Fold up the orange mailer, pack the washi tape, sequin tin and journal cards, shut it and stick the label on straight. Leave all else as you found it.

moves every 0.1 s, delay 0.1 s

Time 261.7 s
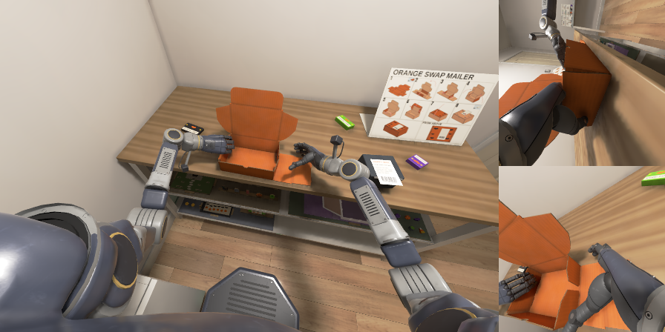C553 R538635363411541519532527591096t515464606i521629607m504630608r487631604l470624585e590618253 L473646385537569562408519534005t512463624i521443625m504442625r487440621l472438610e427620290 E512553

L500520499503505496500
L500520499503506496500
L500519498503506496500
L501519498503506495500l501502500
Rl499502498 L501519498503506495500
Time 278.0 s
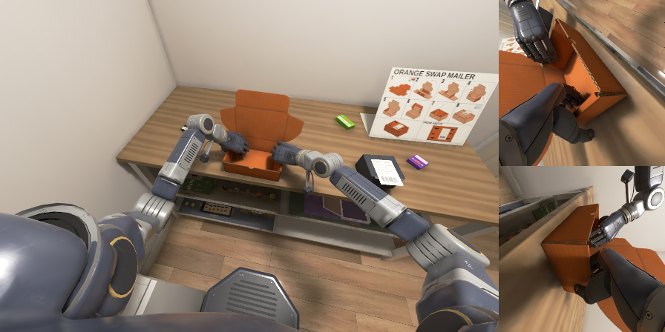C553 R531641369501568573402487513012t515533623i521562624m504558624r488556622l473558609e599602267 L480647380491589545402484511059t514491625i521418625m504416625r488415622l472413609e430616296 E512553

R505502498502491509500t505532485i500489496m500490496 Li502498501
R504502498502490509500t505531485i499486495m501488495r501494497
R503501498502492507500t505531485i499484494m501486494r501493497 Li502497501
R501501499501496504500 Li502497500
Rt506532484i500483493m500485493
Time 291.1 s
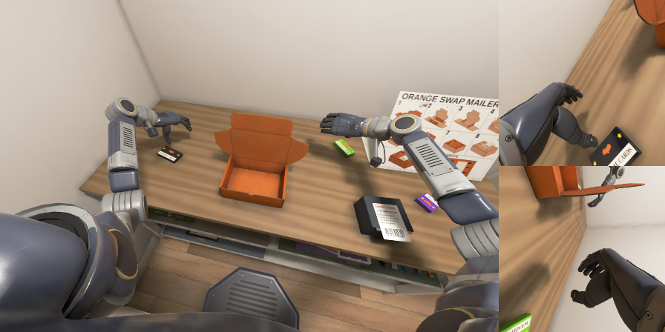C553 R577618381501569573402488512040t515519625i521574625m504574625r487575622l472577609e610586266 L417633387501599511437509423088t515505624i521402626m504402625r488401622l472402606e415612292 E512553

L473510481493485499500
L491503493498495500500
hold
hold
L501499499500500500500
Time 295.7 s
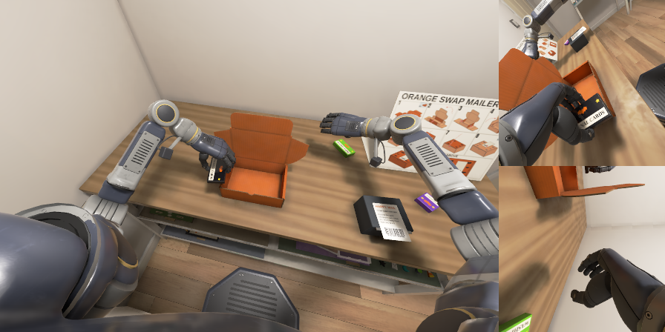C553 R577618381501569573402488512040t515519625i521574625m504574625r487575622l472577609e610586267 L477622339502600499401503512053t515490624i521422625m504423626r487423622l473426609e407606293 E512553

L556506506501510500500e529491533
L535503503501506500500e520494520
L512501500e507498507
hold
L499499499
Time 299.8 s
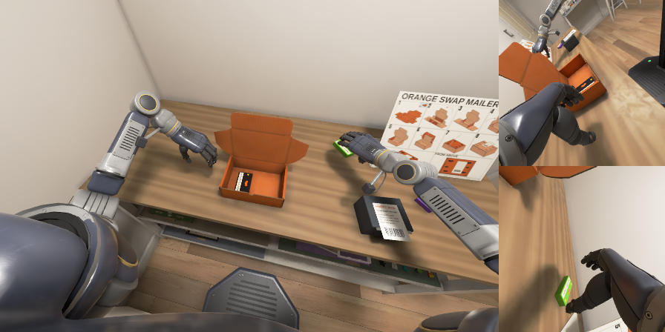C553 R596628360525578557440466572088t515495625i521598626m504599625r487599621l472599605e619588237 L452624348503600499402503521070t515496624i521411625m503410626r487410622l473410609e401602291 E512553

R523509478497522510500
R529508477496525510500
R533505478497527511500
R535503479497527511500 L500500499
R536503479496526510500
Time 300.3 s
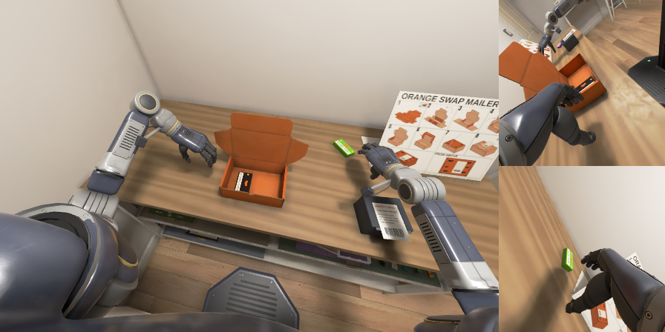C553 R612632348530587540486463592088t515495625i521598626m504599625r487599621l472599605e604610227 L452624348503600499402503521070t515496624i521411625m503410626r487410622l473410609e401602292 E512553

R536502480496525510500
R536502480497526511500
R536503480497526511500e494505506
R535503480496526511500e500500507
R536502480496526511500e503498509
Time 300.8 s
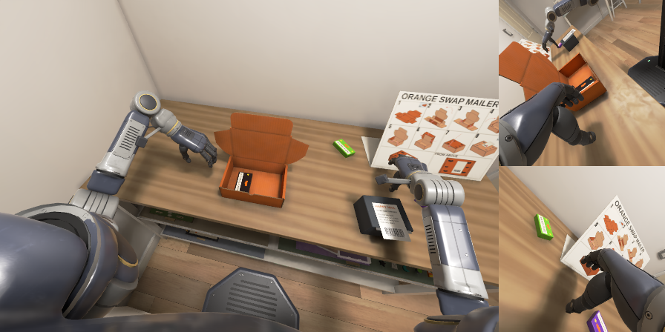C553 R632634336525595520538471588088t515495625i521598626m504599625r487599621l472599605e598616228 L453624348503600499402503521070t515496624i521411625m503410626r487410622l473410609e401602292 E512553

R536502480497525511500e505496510
R536502480497525510500e508493511
R536502479496526510500
R537502479497526511500
R537502479497525511500
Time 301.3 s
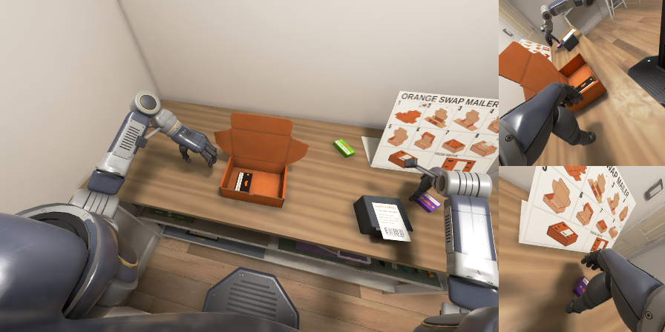C553 R651636325511599505579488560088t515495625i521598626m504599625r487599621l472599605e602612234 L452624348503600499402503521070t515496624i521411625m503410626r487410622l473410609e401602291 E512553

R531502482497522509500
R517500490498513505500
R505499496
hold
hold
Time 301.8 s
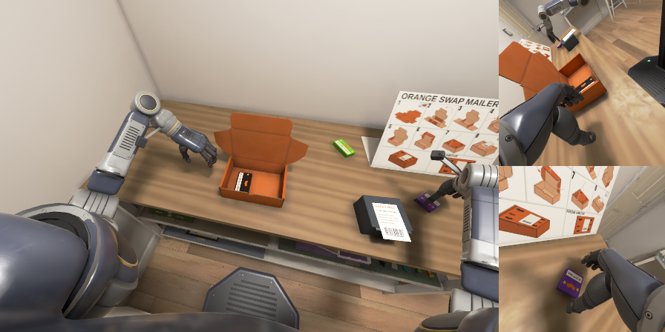C553 R659637320502600501591498542088t515495625i521598626m504599625r487599621l472599605e605609238 L452624348503600499402503521070t515496624i521411625m503410626r487410622l473410609e401602291 E512553

hold
hold
L499500499
L499500500
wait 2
R504514500500499500500
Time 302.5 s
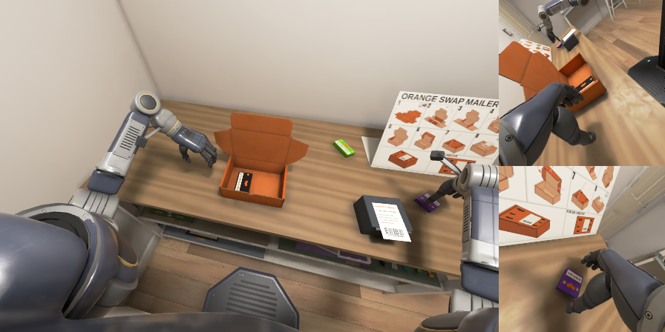C553 R659637320502600501591497542088t515495625i521598626m504599625r487599621l472599605e605609238 L452624348503600499402503521070t515496624i521411625m503410626r487410622l473410609e401602292 E512553

R508527501500498500500e498502499
R506529501
R502523500
R499514499
hold
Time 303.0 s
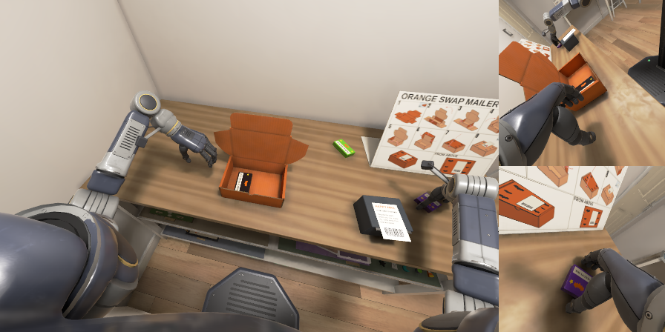C553 R661650320502600501590498544089t515495625i521598626m504599625r487599621l472599605e603611237 L452624348503600499402503521070t515496624i521411625m503410626r487410622l473410609e401602291 E512553

hold
hold
Rt500503500i500497500m500496500r500495500l500498501
Rt500511500i500489500m500488500r500488500l500491504
Ri500489500m500488500r500487500l500491504
Rt500511500i500490500m500488500r500488500l500489503
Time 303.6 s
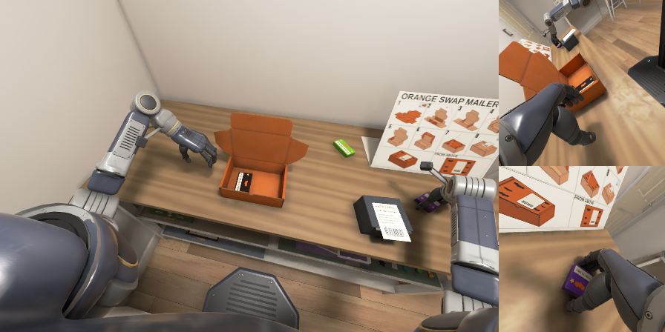C553 R662649320502600501590498544072t515502625i521589626m504589625r487588621l472592608e603611237 L452624348503600499402503521070t515496624i521411625m503410626r487410622l473410609e401602292 E512553

Rt500511500i500490500m500488500r500488500l500488501
Rt500511500i500489500m500488500r500488500l500489500
Rt500511500i500489500m500489500r500494500l500491499
Rt500500499i500500499m500500499r501500500l500496500
Rt500508499i500499499m500500499r500499500
Rt500515499i500496499m500498499
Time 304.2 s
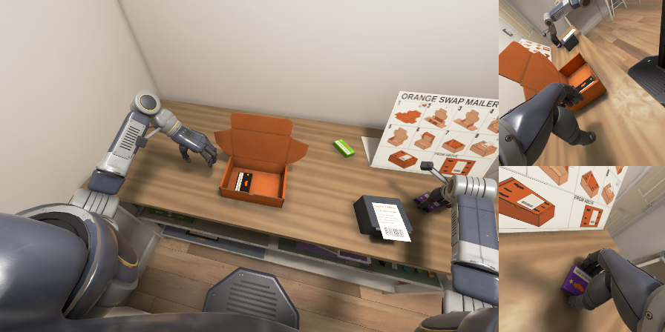C553 R662649320502600501590498544056t515507624i521579625m504578625r488577622l473576609e603611237 L452624348503600499402503521070t515496624i521411625m503410626r487410622l473410609e401602292 E512553

R499498499t501519499i500493499m501496499
R500486499r500498499
R500472500t500519498i500489499m500492499r500497499l500497500
R498463499
R494460499m500492499e511488502
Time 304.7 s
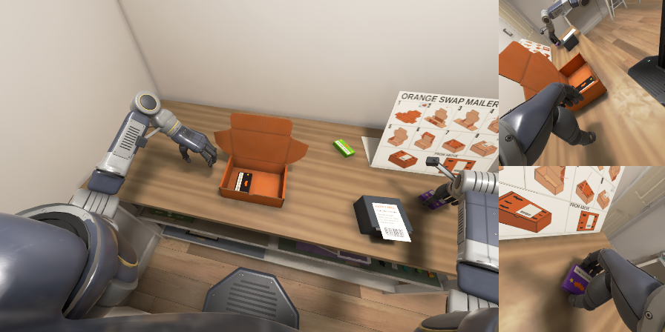C553 R661640320502600501590498544053t516510624i521578625m504577626r487577621l473574610e605609238 L452624348503600499402503521070t515496624i521411625m503410626r487410622l473410609e401602291 E512553

R490455498e512486502
R486453497e511486503
R490469498
R496489499
hold
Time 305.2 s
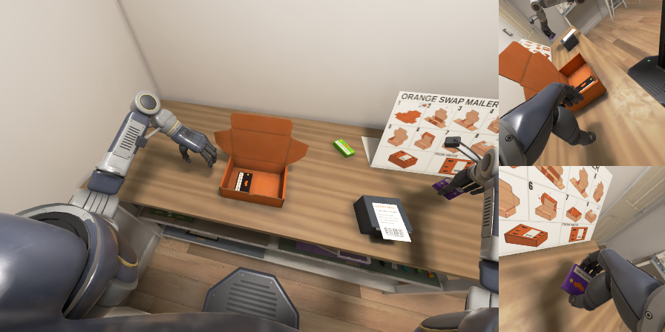C553 R657623320502600501590497544053t516510624i521578625m504577626r487577621l473573610e609604239 L452624348503600499402503521070t515496624i521411625m503410626r487410622l473410609e401602292 E512553

hold
hold
hold
R500498499
hold
hold
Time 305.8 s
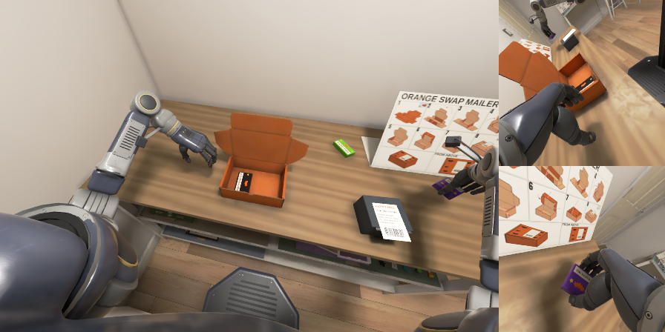C553 R657622320502600501590498544053t516510624i521578625m504577626r487577621l473573610e609603239 L452624348503600499402503521070t515496624i521411625m503410626r487410622l473410609e401602292 E512553

Rt498519498r501498500
hold
L499499498
L498493494
L497488491e491492498
L497490493
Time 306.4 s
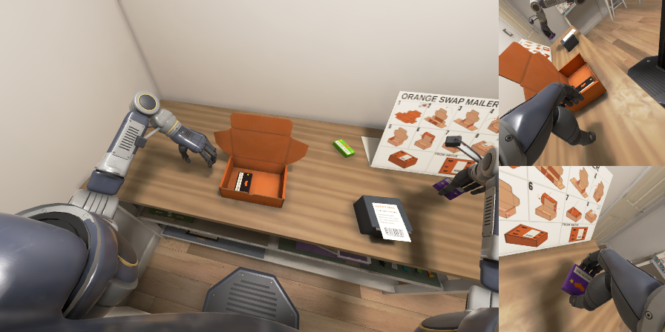C553 R657622320502600501590498544053t514510624i521578625m504577626r488577622l473573610e609603239 L452622346503600499402503521070t515496624i521411625m503410626r487410622l473410609e399600291 E512553

hold
Rt501519498i499491499
hold
B499500500
B492502500
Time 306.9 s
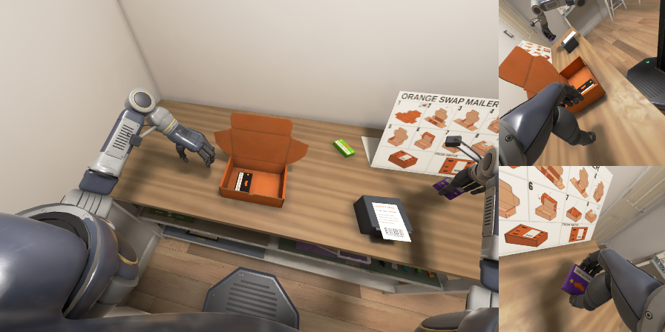C553 R657622320502600501590498544053t515510624i521578625m504577626r488577622l473573610e609603239 L451621345503600499402503521070t515496624i521411625m503410626r487410622l473410609e398600290 E512553

B478504500
B463507500
B452509500
B446510500
B446510500
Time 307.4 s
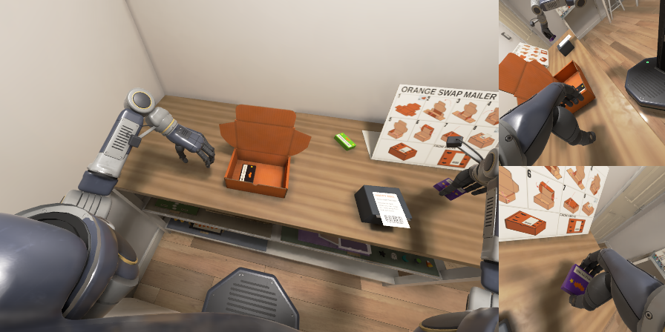C553 R657622319502600501590498544053t515510624i521578625m504577626r488577622l473573610e608604235 L451620345503600499402503521070t515496624i521411625m503410626r487410622l473410609e397600287 E512553

B451510500
B462508499
B476505500
B491501500
hold
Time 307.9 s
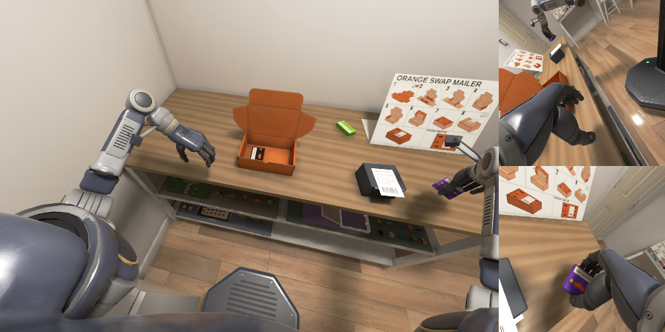C553 R657622321503600501590497544053t515510624i521578625m504577626r488577622l473573610e610603241 L452621346503600500402503521070t515496624i521411625m504410626r487410622l473410609e399600292 E512553

hold
hold
hold
hold
hold
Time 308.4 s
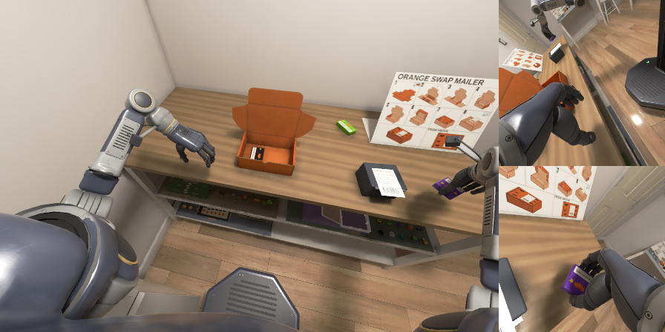C553 R657622319502600501590498544053t515510624i521578625m504577626r488577622l473573610e609603239 L451621345503600499402503521070t515496624i521411625m503410626r487410622l473410609e398600290 E512553

hold
hold
hold
R499499498 L499500498
R499504498e500505501 L499505498e500505501
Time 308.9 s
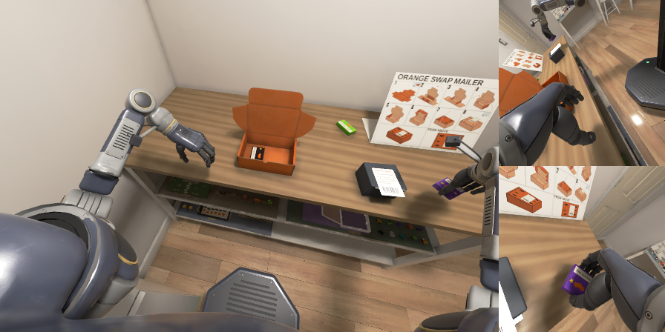C553 R657622320502600501590498544053t515510624i521578625m504577626r488577622l473573610e609603239 L451621345503600499402503521070t515496624i521411625m503410626r487410622l473410609e398600290 E512553

R500513499e500513501 L500513499e500513501
R500521500e500520501 L500520500e501520501
R499525500e499523501 L500525500e501523500
R499525499e498523500 L499526499e501524499
R499521499e499521501 L499522499e501521500
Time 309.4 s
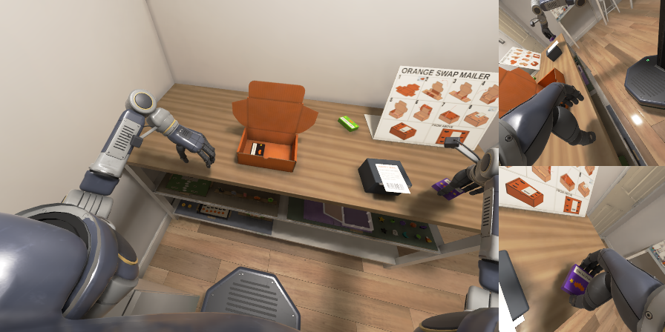C553 R657624320502600501590498544053t515510624i521578625m504577626r488577622l473573610e609605238 L451622345503600499402503521070t515496624i521411625m503410626r487410622l473410609e399602290 E512553

R500519499e500519501 L499519499e500519501
R500517499e501518501 L500516499e500518502
R499511499e503515502 L500511499e499516503
R499503499
hold
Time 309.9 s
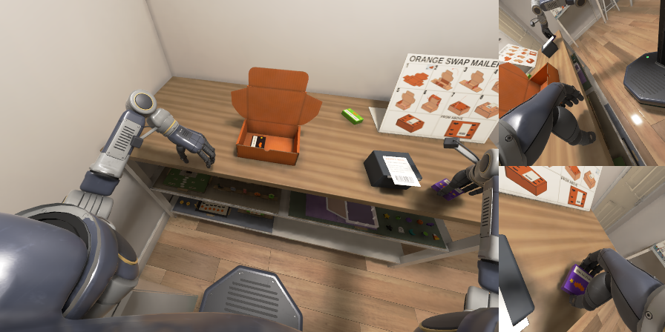C553 R657623320502600501590498544053t515510624i521578625m504577626r488577622l473573610e609603239 L451621345503600499402503521070t515496624i521411625m503410626r487410622l473410609e398600291 E512553

hold
Rt502519498i500491499r499497499
hold
R495492502500497500500
R483471510500489500500
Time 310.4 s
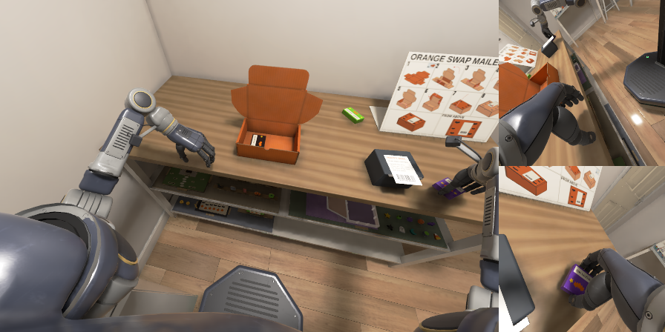C553 R657622320502600501590498544053t516510624i521578625m504577626r487576621l473573610e609603239 L451621345503600499402503521070t515496624i521411625m503410626r487410622l473410609e398600291 E512553

R473454516500483500500
R469448518500481500500t499519498 L499500499
R467452519500481500500e512475516
R463462518500483500500e508479516
R457475518500487500500e502488517
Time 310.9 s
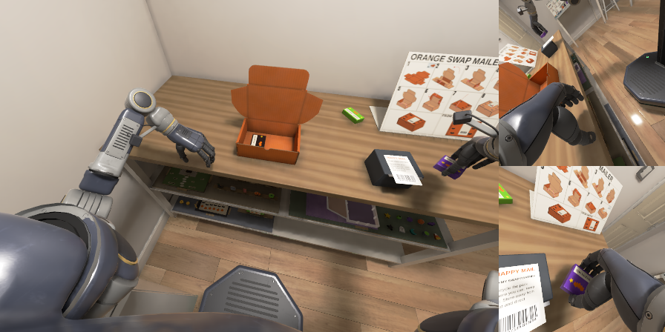C553 R642599329502600501572497570053t516510624i521578625m504577626r487576621l473573610e615592246 L451621345503600499402503521070t515496624i521411625m503410626r487410622l473410609e398600290 E512553

R449490518500490501500e496498519
R443501519500492501500e492503520
R441505519500493500500e490505521
R441504518501494500500e489503523
R441505518500494501500t498519498m501493498r501498500e488502525
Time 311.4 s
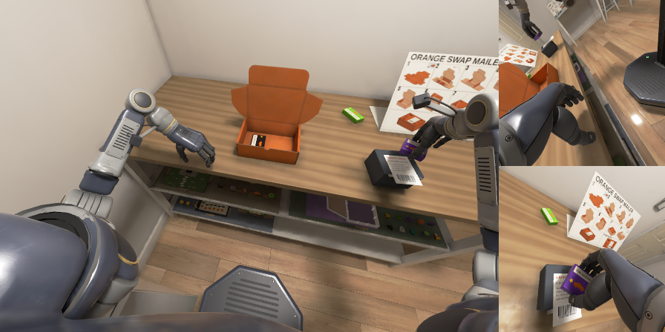C553 R613596340502600502559497581053t516510624i521578625m504577626r487576621l473573610e611592257 L451621345503600499402503521070t515496624i521411625m503410626r487410622l473410609e398600290 E512553

R441505518500493501500e486500527
R441505518500493500500e484499528
R442504518500493500500e482498529
R442504518500493500500e480497530
R441504518500493500500e478496530
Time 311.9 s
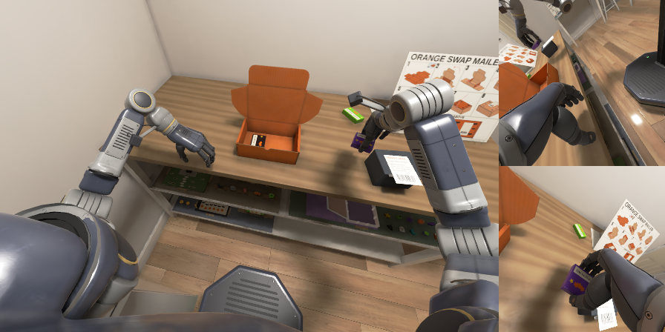C553 R581599350502600502548497588053t514510624i521578625m504577625r488577621l473573610e602592273 L452621345503600499402503521070t515496624i521411625m503410626r487410622l473410609e399600290 E512553

R441504518500493501500e475495530
R442504518501493501500e472494529
R442505518501493500500e471493527
R442505518501493500500e468492527
R442504518500493500500e466491526
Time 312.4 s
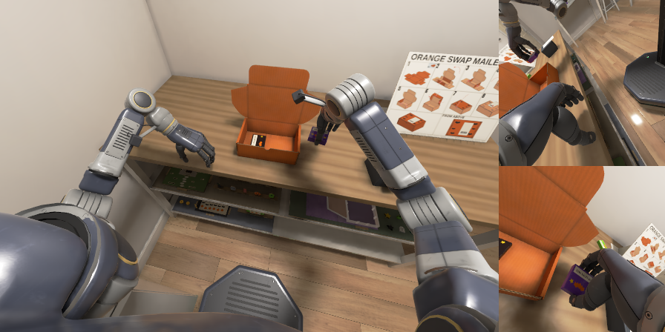C553 R549602361501600502536497593053t514510624i521578625m504577625r488577621l473573610e587588288 L452621345503600499402503521070t515496624i521411625m503410626r487410622l473410609e399600290 E512553

R442504518500493500500e464490524
R442504518501493501500e462490521
R442504518501494501500t501519498i500491499m500492498e460489518
R443504518501494500500e457488516
R452503514501494500500e463489512
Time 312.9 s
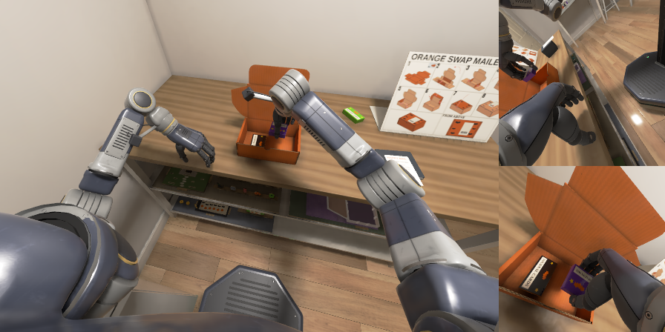C553 R517605372501600502524498597053t515510624i521578625m504577625r488577621l473573610e566582300 L452621345503600499402503521070t515496624i521411625m503410626r487410622l473410609e399600290 E512553

R475501507
hold
R503499499
R502499499
hold
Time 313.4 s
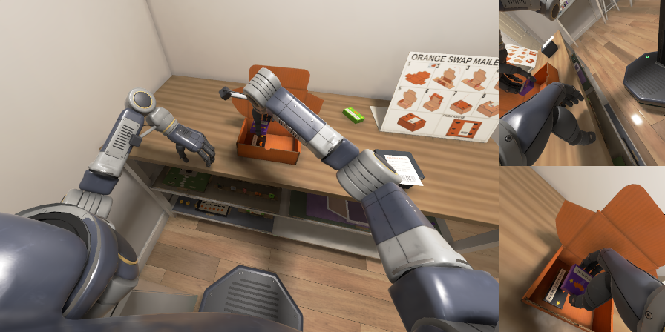C553 R507605375501600503520497598053t515510624i521578625m504577625r488577621l473573610e561580301 L452621345503600499402503521070t515496624i521411625m503410626r487410622l473410609e399600290 E512553

R500506499
R501523501
R502537502
R502540501
R501534499
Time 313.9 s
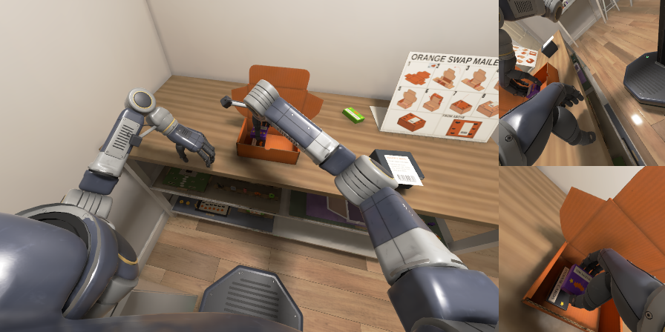C553 R507617376501600502520497598053t515510624i521578625m504577625r488577621l473573610e561587299 L452621345503600499402503521070t515496624i521411625m503410626r487410622l473410609e399600290 E512553

R500524498
R500514498
R501506499
R501501499
hold
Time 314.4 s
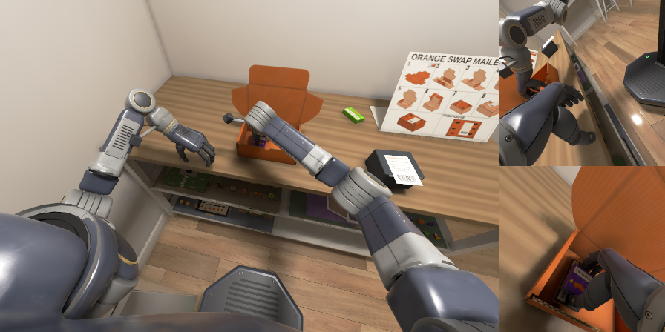C553 R507626376501600503520497598053t515510624i521578625m504577625r488577621l473573610e561590297 L452621345503600499402503521070t515496624i521411625m503410626r487410622l473410609e399600290 E512553

hold
R501500499t500512499i500494499m500495499r500499500
R501497499t500502500i500499500m500499500r500499500
R501486498t500499500i500501500m500501500r500501500l500501500e501491504
R500471496t500498500i500503500m500503500r500503500l500503500
R500454496t500497500i500504500m500504500r500505500l500505500
R500446496t500495500i500508500m500508500r500509500l500509500
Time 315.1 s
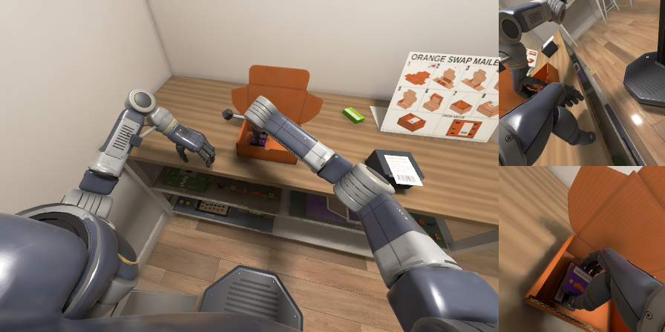C553 R507618375501600503520497598058t515507624i521580625m504579626r488579621l473575610e561585299 L452621345503600499402503521070t515496624i521411625m503410626r487410622l473410609e399600290 E512553

R500463496i500509500m500509500r500510500l500515499
R500487497t500498500i500506500
R501498499t500501500l500507499
hold
hold
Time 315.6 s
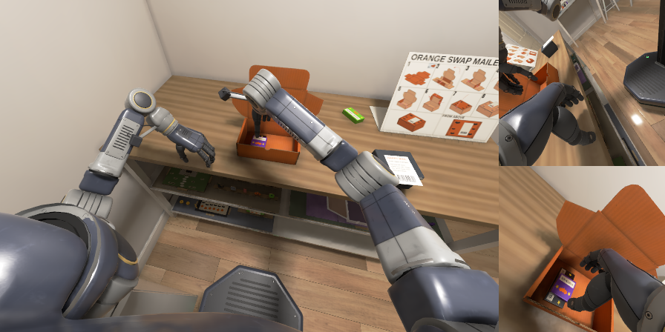C553 R507605374501600503520497598071t515504624i521589626m504589626r488589621l473591609e560581301 L452621345503600499402503521070t515496624i521411625m503410626r487410622l473410609e399600290 E512553

hold
hold
R501500498
hold
R502500499
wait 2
R524496493504489497500e531507492 L493502498e494496497
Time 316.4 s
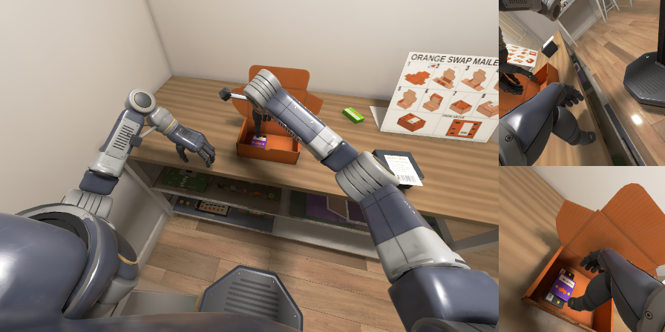C553 R507606374501600503520497598070t515504624i521589626m504589626r488590621l473590609e561581301 L452621345503600499402503521070t515496624i521411625m503410626r487410622l473410609e399600290 E512553

R548493487509478494500e559515480 L487505497e489493493
R559492483510474493500e567519469 L491503497e492494495
R558492483510473493500e561518462 L498500498
R558493484510473493500e554517457
R557493484510474493500e548514453
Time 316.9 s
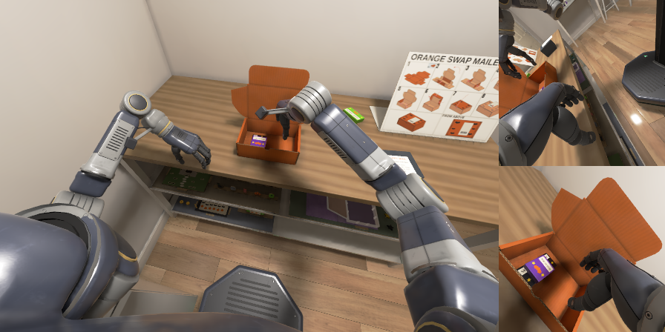C553 R532602368507598521478481596070t515504624i521589626m504589626r488590621l473590609e592590284 L448622345503600499402503521070t515496624i521411625m503410626r487410622l473410609e395598288 E512553

R556496485509474494500e541512451
R555502485509476494500e531512452
R552519487507481495500
R547536489505485496500 L500500499
R544544491505487496500
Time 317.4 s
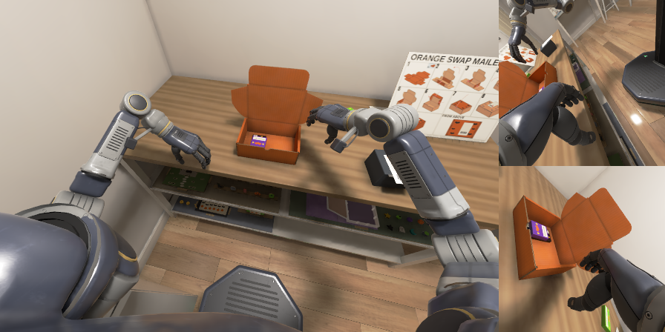C553 R561606362505592539439472574070t515504624i521589626m504589626r488590621l473590609e606600258 L448623345503600499402503521070t515496624i521411625m503410626r487410622l473410609e395598288 E512553

R541541491505489497500
R525525494503493498500
R508509497
hold
R500499499
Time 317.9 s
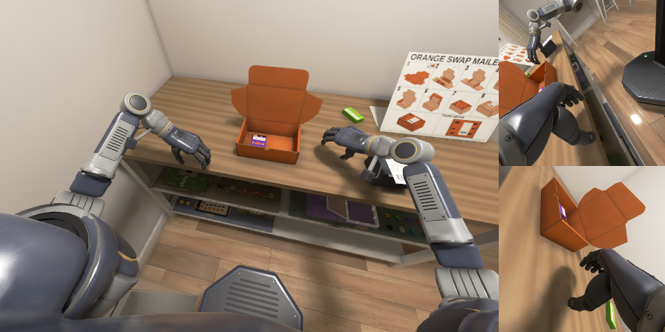C553 R575620359502590544429470564070t515504624i521589626m504589626r488590621l473590609e605606249 L447623345503600499402503521070t515496624i521411625m503410626r487410622l473410609e395598288 E512553

hold
B507498500
B519495501
B532493501
B542491501
